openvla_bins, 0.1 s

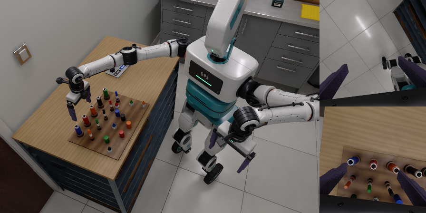R -421 15 1230, -14 60 78, 34 -71 61, 128. L 260 199 899, -2 63 78, -67 -58 46, 128. Base. Camera 1129, 1 -63 -78

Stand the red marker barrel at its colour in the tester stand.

127 128 131 129 129 130 255 128 128 128 128 128 128 255 128 128 128
